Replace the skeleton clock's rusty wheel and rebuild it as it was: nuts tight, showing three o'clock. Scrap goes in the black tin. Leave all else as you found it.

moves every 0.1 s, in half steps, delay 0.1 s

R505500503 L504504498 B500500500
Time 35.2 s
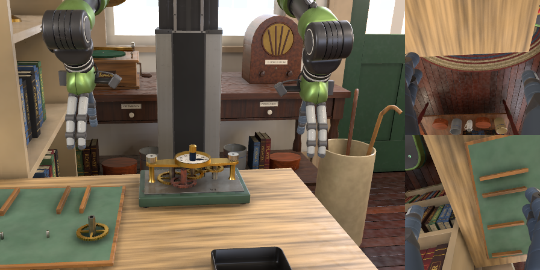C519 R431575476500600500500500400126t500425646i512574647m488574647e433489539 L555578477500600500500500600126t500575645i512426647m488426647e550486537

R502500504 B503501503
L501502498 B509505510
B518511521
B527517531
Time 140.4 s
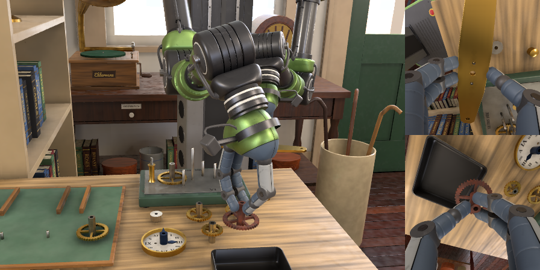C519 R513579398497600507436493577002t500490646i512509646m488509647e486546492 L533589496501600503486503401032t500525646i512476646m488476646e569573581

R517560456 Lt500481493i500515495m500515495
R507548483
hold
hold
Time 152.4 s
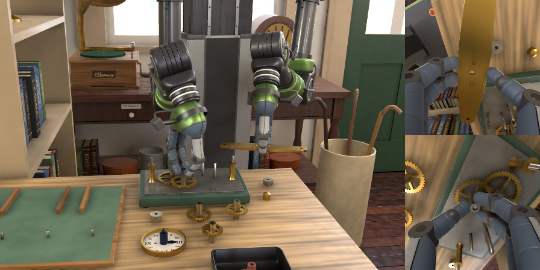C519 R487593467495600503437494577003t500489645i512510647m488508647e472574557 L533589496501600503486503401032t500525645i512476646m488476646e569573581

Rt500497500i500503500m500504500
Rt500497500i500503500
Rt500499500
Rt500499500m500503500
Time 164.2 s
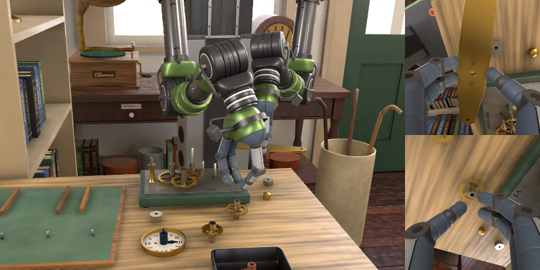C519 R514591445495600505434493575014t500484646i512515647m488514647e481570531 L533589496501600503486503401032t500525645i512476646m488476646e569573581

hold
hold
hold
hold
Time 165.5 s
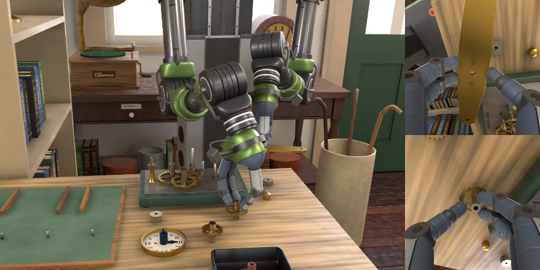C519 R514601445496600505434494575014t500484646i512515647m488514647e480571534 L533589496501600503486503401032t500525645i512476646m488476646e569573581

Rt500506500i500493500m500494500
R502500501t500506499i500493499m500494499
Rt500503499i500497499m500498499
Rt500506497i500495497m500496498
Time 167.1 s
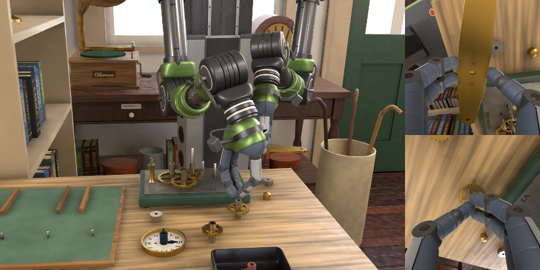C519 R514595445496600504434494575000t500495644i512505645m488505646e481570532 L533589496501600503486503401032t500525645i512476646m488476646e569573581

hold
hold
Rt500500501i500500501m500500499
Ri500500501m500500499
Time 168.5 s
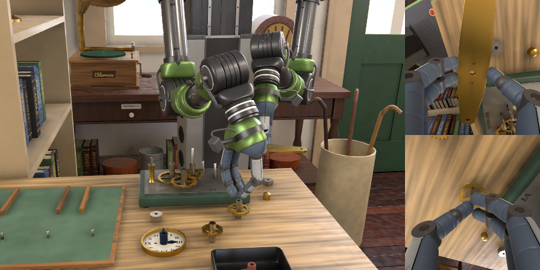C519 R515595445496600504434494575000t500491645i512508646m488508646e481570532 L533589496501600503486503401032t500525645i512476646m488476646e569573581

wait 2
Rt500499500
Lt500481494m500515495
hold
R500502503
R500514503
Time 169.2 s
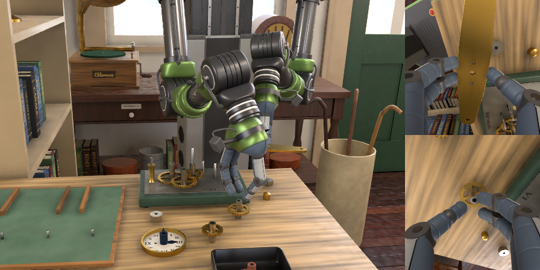C519 R515595445496600504434494575013t500484646i512514647m488514647e481570532 L533589496501600503486503401032t500525645i512476646m488476646e569573581

R500526503
R500534503
R500532503
R500522503
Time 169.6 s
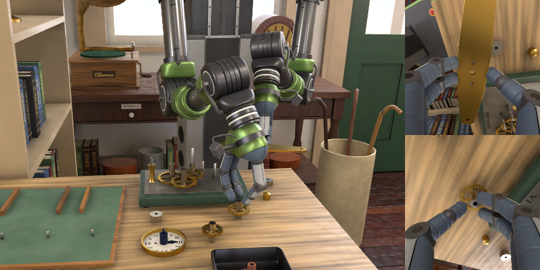C519 R515598445496600505434494575013t500484646i512514647m488514647e481570533 L533589496501600503486503401032t500525645i512476646m488476646e569573581

hold
hold
R500502503t500505500i500495500m500496500
Rt500506500m500495500
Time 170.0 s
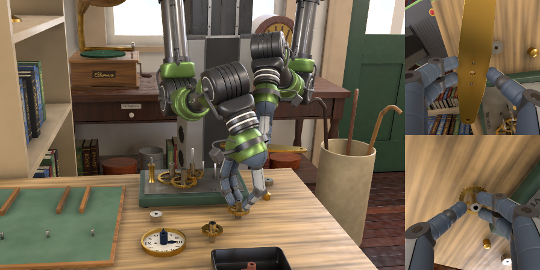C519 R515600445496600504434494575013t500484646i512514647m488514647e480571534 L533589496501600503486503401032t500525645i512476646m488476646e569573581

Rt500506500i500494500m500495500
Rt500506500i500494500m500495500
Rt500503499i500498499m500498499
Rt500505497i500496498m500496498
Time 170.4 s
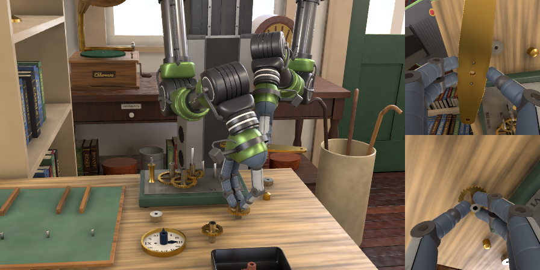C519 R515600445496600504434494575003t500490647i512509648m488510647e480571534 L533589496501600503486503401032t500525645i512476646m488476646e569573581

Rt500505497
R500494503t500507497i500494498m500494498
R500484503
R500472503
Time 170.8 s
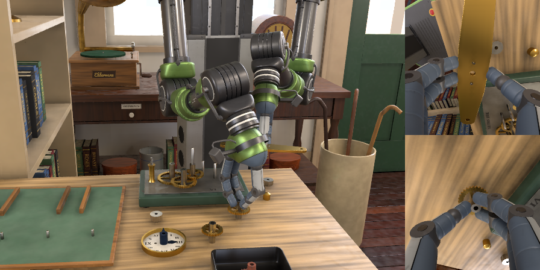C519 R515600445496600505434494575002t500491645i512509647m488510647e480571534 L533589496501600503486503401032t500525645i512476646m488476646e569573581

R502466501
R502472501
hold
hold
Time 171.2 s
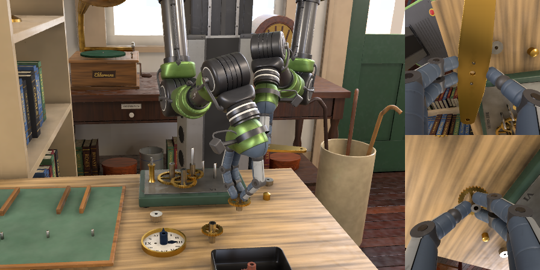C519 R515596445496600504434494575001t500491645i512509647m488510647e481570533 L533589496501600503486503401032t500525645i512476646m488476646e569573581

R499498502
hold
hold
hold
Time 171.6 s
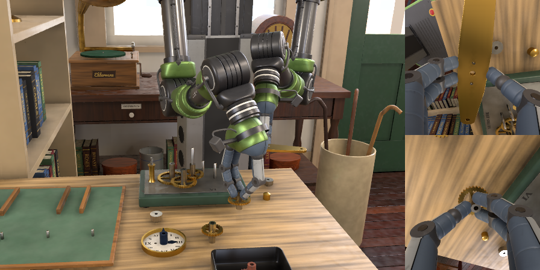C519 R515595445496600504434494575001t500491645i512509647m488510647e481570533 L533589496501600503486503401032t500525645i512476646m488476646e569573581

R499472504
R499442509
R490408525
R478394548500502500500
R461406578
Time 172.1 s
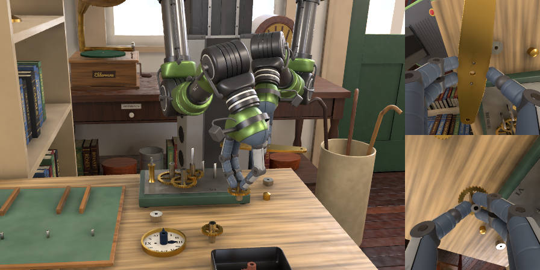C519 R515588446496600504434494575001t500491645i512509647m488510647e481570531 L533589496501600503486503401032t500525645i512476646m488476646e569573581

R447430605503504500500
R438462625
R435484633503504500500
R437500629
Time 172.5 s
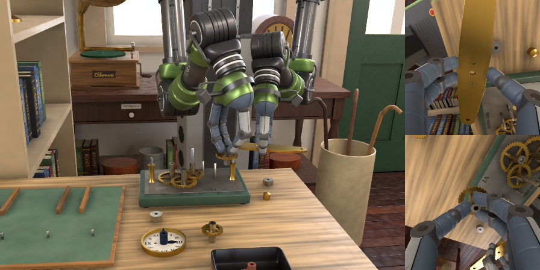C519 R508575459496600504435494576001t500491645i512509647m488510647e479571537 L533589496501600503486503401032t500525645i512476646m488476646e569573581

R443512617503504500500
R458524583
R478532548
R492534519502500501500
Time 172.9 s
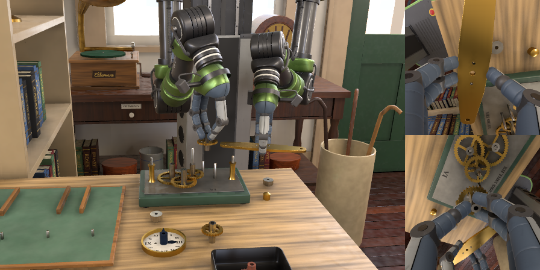C519 R498576478497600505437494577001t500491645i512509647m488510647e473574554 L533589496501600503486503401032t500525645i512476646m488476646e569573581

R498532506
R500528503
R500526503
R500526503
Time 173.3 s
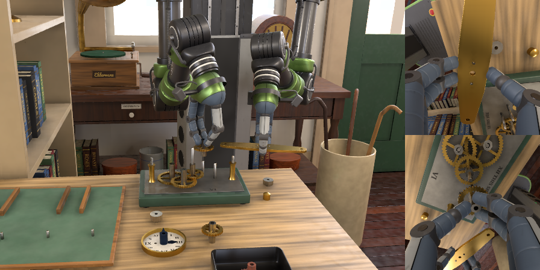C519 R497581480497600506437493577001t500491645i512509647m488510647e472574559 L533589496501600503486503401032t500525645i512476646m488476646e569573581

R500524503
R500518503
hold
hold
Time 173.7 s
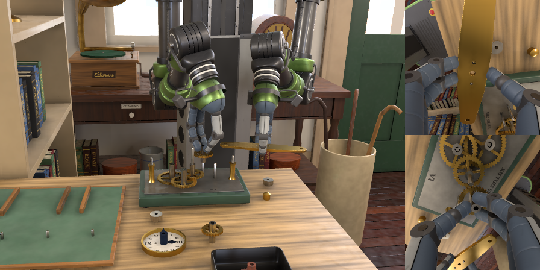C519 R497584480497600506437493577001t500491645i512509647m488510647e472574562 L533589496501600503486503401032t500525645i512476646m488476646e569573581

hold
hold
R500516503
R500530503
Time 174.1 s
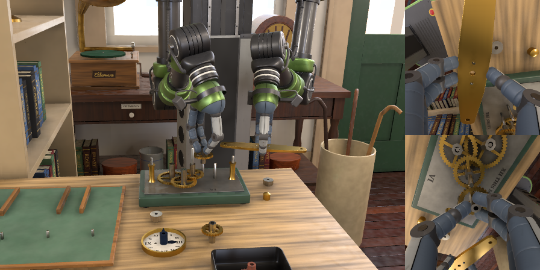C519 R497585480497600506437493577001t500491645i512509647m488510647e472574562 L533589496501600503486503401032t500525645i512476646m488476646e569573581

R500542503
R500542503
R500534503
R500522503
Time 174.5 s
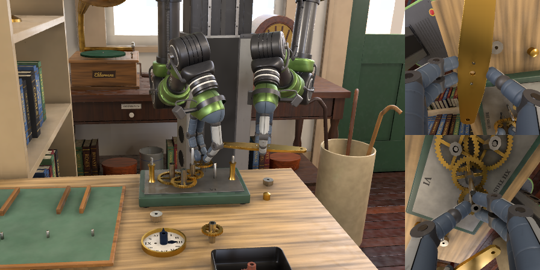C519 R497591480497600506437493577001t500491645i512509647m488509647e471574565 L533589496501600503486503401032t500525645i512476646m488476646e569573581

R502512501
hold
R500504503
R500504503i500495498
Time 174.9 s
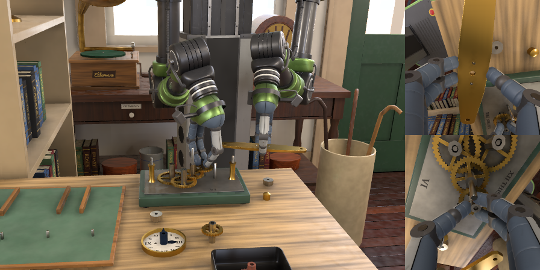C519 R497593480497600506437493577001t500491645i512508647m488509647e471574566 L533589496501600503486503401032t500525645i512476646m488476646e569573581

R500502503t500503499i500498499m500498499
Rt500498499i500502499m500502499
Rt500494500i500505500m500505500
Rt500494500i500506500
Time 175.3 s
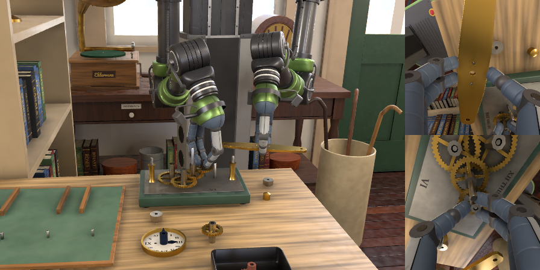C519 R497593480497600506437493577004t500489645i512510647m488511646e471574566 L533589496501600503486503401032t500525645i512476646m488476646e569573581

Ri500505500m500504500
Ri500502500m500502500
hold
hold
R500476503m500499500
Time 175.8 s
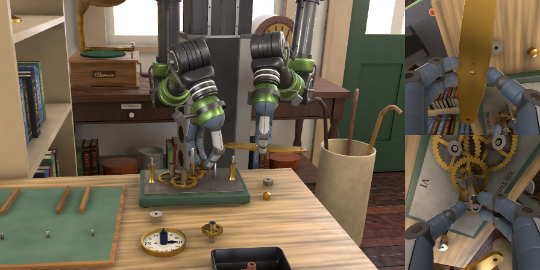C519 R497593480497600506437493577014t500484645i512515647m488515646e471574566 L533589496501600503486503401032t500525645i512476646m488476646e569573581

R500452503t500501500
R500426503
R501418496
R504426471500494500500
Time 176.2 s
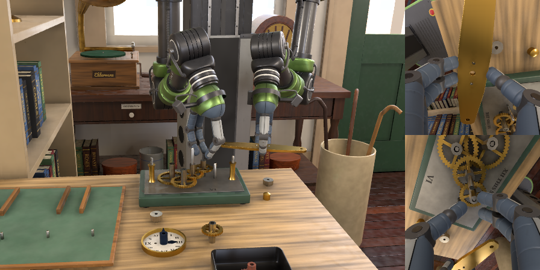C519 R497585480497600506437494577013t500485645i512515647m488514646e471574564 L533589496501600503486503401032t500525645i512476646m488476646e569573581

R505442437500488500500
R508464403500482500500
R510482379500478500500
R511492365499476502500
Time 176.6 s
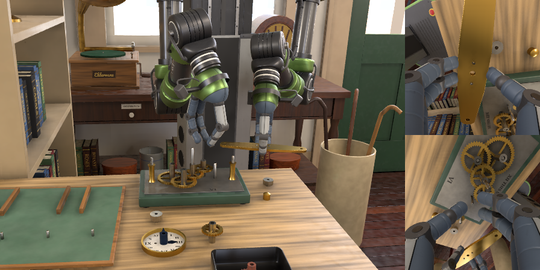C519 R498577470496600505432494573013t500485645i512515647m488514646e474574549 L533589496501600503486503401032t500525645i512476646m488476646e569573581

R510498359499474502500
R511498358497474500500
R511502361497474500500
R511514365497476500500
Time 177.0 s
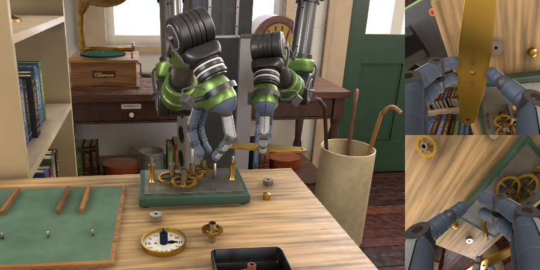C519 R500576447495600505422493563013t500485645i512515647m488514646e477569529 L533589496501600503486503401032t500525645i512476646m488476646e569573581

R511532375497478500500
R509560398498482499500
R508582424498486499500
R504592456
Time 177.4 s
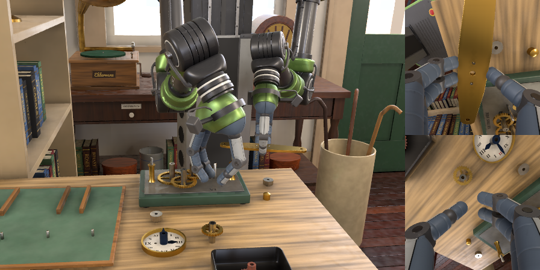C519 R501582427494600504415493553013t500485645i512515647m488514646e479562513 L533589496501600503486503401032t500525645i512476646m488476646e569573581

R502584480 Lt500481493m500514496
R501560496
R500532500497500500500
hold
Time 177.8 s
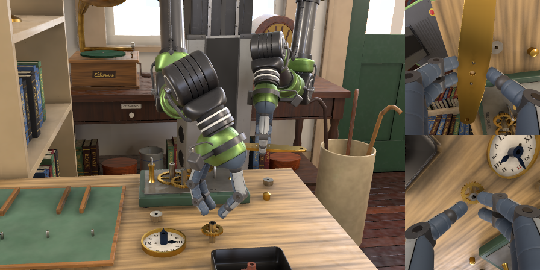C519 R502594423495600504414493551013t500485645i512515647m488514646e479562512 L533589496501600503486503401032t500525645i512476646m488476646e569573581

hold
hold
hold
R500514503
R500528503
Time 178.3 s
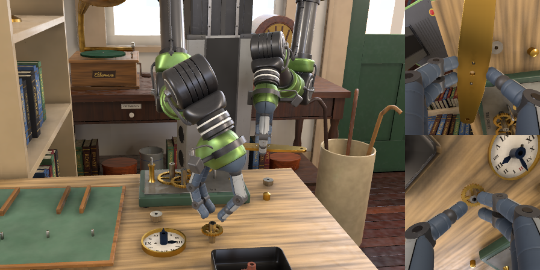C519 R502595423494600503414493551013t500485645i512515647m488514646e479562513 L533589496501600503486503401032t500525645i512476646m488476646e569573581

R499536502
R499532502
R502522501
hold
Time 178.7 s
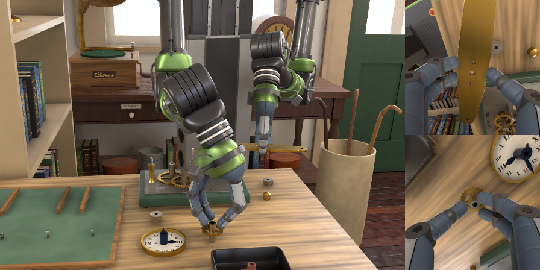C519 R501599423494600503414493551013t500485645i512515647m488514646e478562514 L533589496501600503486503401032t500525645i512476646m488476646e569573581

hold
R500502503t500504500i500495500m500496500
Rt500505500
Rt500505500i500494500m500495500
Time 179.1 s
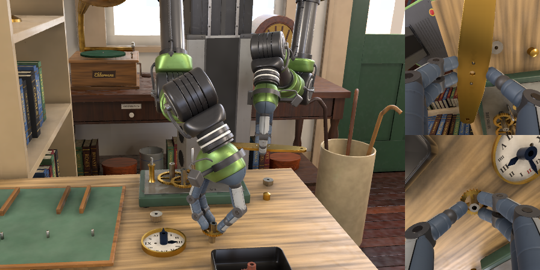C519 R502600423494600503414493551011t500486645i512514647m488513646e478563514 L533589496501600503486503401032t500525645i512476646m488476646e569573581

Rt500505500i500494500m500495500
Rt500501500i500498500m500499500
Rt500503498i500497498m500498499
R500500503t500505497i500496497m500497498
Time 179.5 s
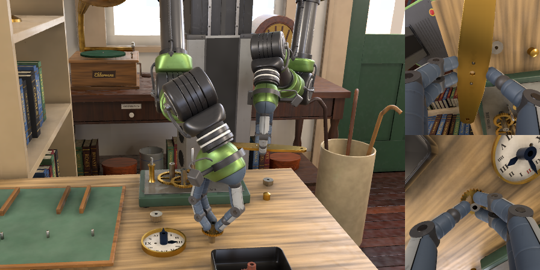C519 R502600423494600503414494551004t500489646i512510648m488510647e478563514 L533589496501600503486503401032t500525645i512476646m488476646e569573581

R500494503
R500484503t500506498i500495498m500496498
R502472501
R502464501
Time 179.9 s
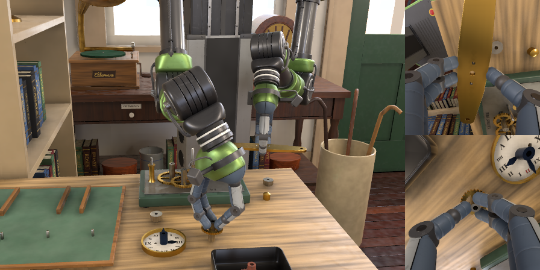C519 R501599423494600503414493551002t500490645i512509646m488510646e478563514 L533589496501600503486503401032t500525645i512476646m488476646e569573581

R500472503
R500484503
R500494503
hold
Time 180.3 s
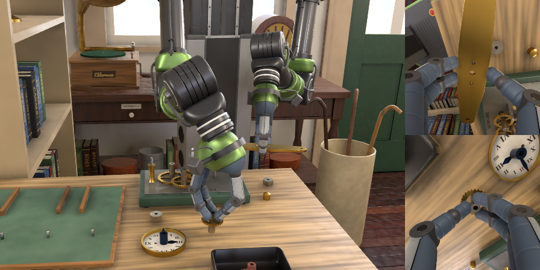C519 R502595423494600503414493551002t500490645i512509646m488510646e478562513 L533589496501600503486503401032t500525645i512476646m488476646e569573581

hold
hold
R502474504
R501448508
R503414524
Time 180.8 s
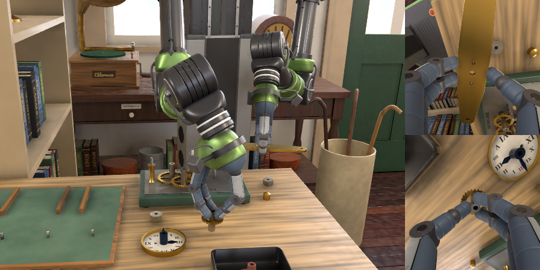C519 R502593423494600503414493551002t500490645i512509646m488510646e478562513 L533589496501600503486503401032t500525645i512476646m488476646e569573581

R503400544
R505404575
R507424603
R508454626
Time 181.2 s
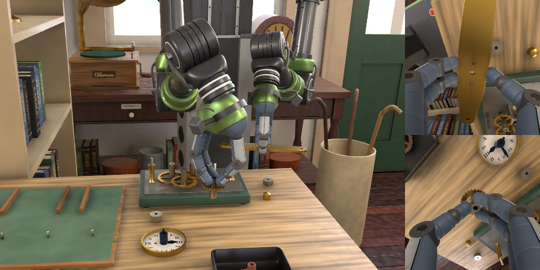C519 R502578430494600503414494551002t500490645i512509646m488510646e479562513 L533589496501600503486503401032t500525645i512476646m488476646e569573581

R507478638
R509494642503500500500
R508500643
R510502645
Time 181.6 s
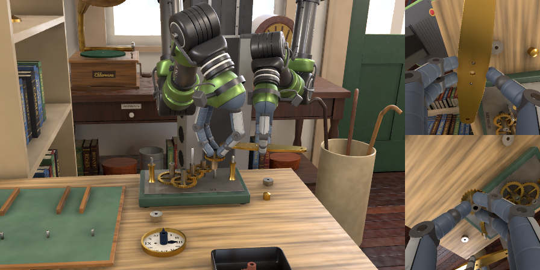C519 R503574451495600503414494551002t500490645i512509646m488510646e478568525 L533589496501600503486503401032t500525645i512476646m488476646e569573581

R509504642
R508512623
R506522598
R503530561
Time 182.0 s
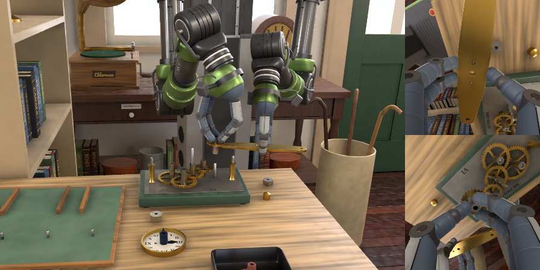C519 R504575472495600503414494551002t500490645i512509646m488510646e476573542 L533589496501600503486503401032t500525645i512476646m488476646e569573581

R501532533
R501530513
R501526506
R500524503
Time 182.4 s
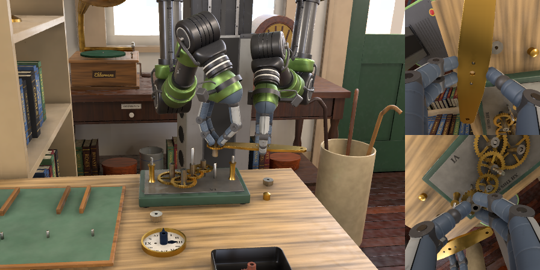C519 R504580477495600504414493551002t500490645i512509646m488510646e474574551 L533589496501600503486503401032t500525645i512476646m488476646e569573581

R500524503
R500524503
R500522503
R502516501
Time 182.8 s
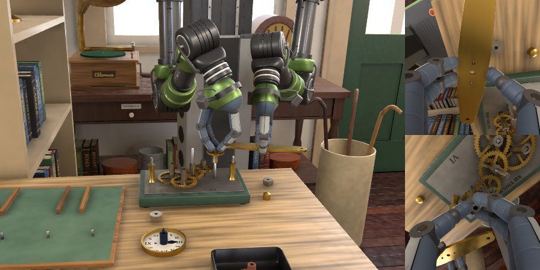C519 R504583477495600504414493551002t500490645i512509646m488510646e474574554 L533589496501600503486503401032t500525645i512476646m488476646e569573581

hold
hold
R500502503
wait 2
R500516503
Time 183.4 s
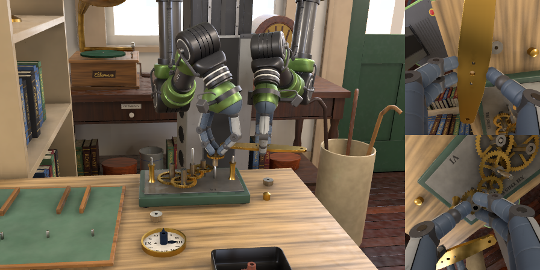C519 R504585477495600504414493551002t500491645i512509646m488510646e473574555 L533589496501600503486503401032t500525645i512476646m488476646e569573581

R500530503
R500542503
R500542503
R500534503
